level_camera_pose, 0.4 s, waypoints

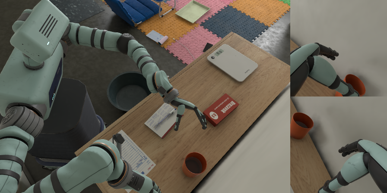R -8 627 85, 0 100 0, 91 0 -42, 81, tips 13 -10 103, 18 89 104, 3 90 105. L 157 655 279, 7 32 -94, -100 0 -8, 81, tips 13 10 103, 18 -89 104, 3 -90 105. Camera 1626, 0 85 53, 100 0 0
R498657271500600500591500458081t500500500i500500500m500500500 L539664320507532406400500492081t500500500i500500500m500500500

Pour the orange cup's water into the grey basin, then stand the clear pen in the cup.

L542665317509528404400500491081
